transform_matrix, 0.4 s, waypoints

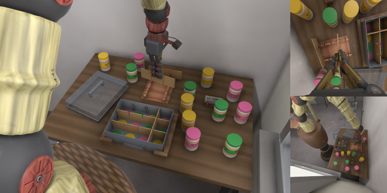R 647 216 111, 1 0 -100, -98 -17 -1, 2. Base. Camera 46 -237 766, 52 45 -72, 63 -78 -4
matrix: 0.175 -0.985 0.007 0.647 -0.985 -0.175 0.000 0.216 0.001 -0.006 -1.000 0.111; gripper: 0.002
base: 0.000 0.000 0.000

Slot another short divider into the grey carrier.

matrix: -0.273 -0.962 0.002 0.582 -0.962 0.273 -0.003 0.194 0.002 -0.003 -1.000 0.120; gripper: 0.001
